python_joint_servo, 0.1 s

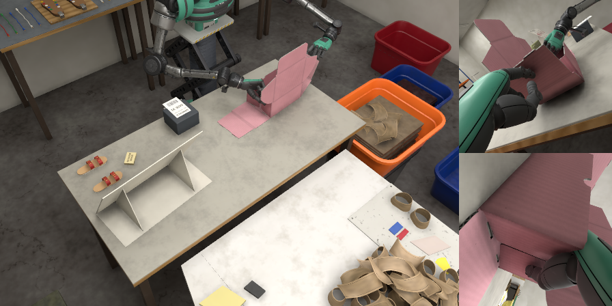R joints 5 31 -26 111 34 -26 -81, 524 -105 63, 90 -7 -42, 7 100 -2, 0, tips 16 40 124, 17 51 125, 6 45 62, -10 43 56, -22 42 51. L joints 36 51 -35 66 132 -78 -96, 490 259 81, 8 -57 -82, -12 81 -57, 0, tips 33 -78 95, 31 -117 118, 5 -40 64, -10 -38 58, -22 -38 54. Torso joints 286. Base. Camera 1417 -1198 1341, -47 45 -76, 69 72 1
right.servo_j([0.096, 0.549, -0.456, 1.941, 0.593, -0.461, -1.414])
right.gripper.move(0.000)
right.move_thumb(0.016, 0.040, 0.124)
right.move_index(0.017, 0.051, 0.125)
right.move_middle(0.006, 0.045, 0.062)
right.move_ring(-0.010, 0.043, 0.056)
right.move_little(-0.022, 0.042, 0.051)
left.servo_j([0.636, 0.893, -0.618, 1.161, 2.308, -1.365, -1.681])
left.gripper.move(0.000)
left.move_thumb(0.033, -0.078, 0.095)
left.move_index(0.031, -0.117, 0.118)
left.move_middle(0.005, -0.040, 0.064)
left.move_ring(-0.010, -0.038, 0.058)
left.move_little(-0.022, -0.038, 0.054)
torso.move(0.286)
base.move(0.000, 0.000, 0.000)

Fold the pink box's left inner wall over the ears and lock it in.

right.servo_j([0.081, 0.552, -0.471, 1.912, 0.586, -0.383, -1.446])
right.move_thumb(0.019, 0.069, 0.109)
right.move_index(0.024, 0.021, 0.108)
right.move_middle(0.006, 0.044, 0.063)
right.move_little(-0.021, 0.041, 0.051)
left.servo_j([0.676, 0.877, -0.640, 1.225, 2.262, -1.351, -1.610])
left.move_thumb(0.033, -0.079, 0.094)
left.move_index(0.029, -0.114, 0.119)
left.move_ring(-0.010, -0.038, 0.059)
